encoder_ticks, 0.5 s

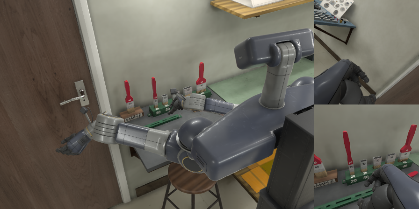R joints 1 49 -61 92 -4 -88 109, 563 65 120, 41 46 -79, 80 -60 7, 17, tips 15 24 124, 15 70 125, 6 44 74, -10 41 65, -21 39 59. L joints 43 93 -131 57 49 -82 -164, 577 606 119, 58 68 -44, 77 -63 4, 18, tips 15 -24 125, 16 -70 126, 6 -44 74, -10 -40 66, -21 -39 59. Torso joints 521. Base. Camera -401 527 959, 74 -30 -60, -42 -90 -7
2065,2608,1351,3096,2007,1044,3288,17,15,24,124,15,70,125,6,44,74,-10,41,65,-21,39,59,2538,3102,561,2693,2608,1110,186,18,15,-24,125,16,-70,126,6,-44,74,-10,-40,66,-21,-39,59,521,0,0,2048

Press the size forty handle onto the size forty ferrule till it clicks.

1984,2622,1334,2988,2127,1169,3168,18,15,25,124,15,70,125,6,44,74,-10,41,65,-22,39,60,2538,3102,561,2692,2607,1110,187,17,16,-24,125,15,-69,126,6,-44,74,-10,-40,65,-21,-39,59,521,0,0,2048
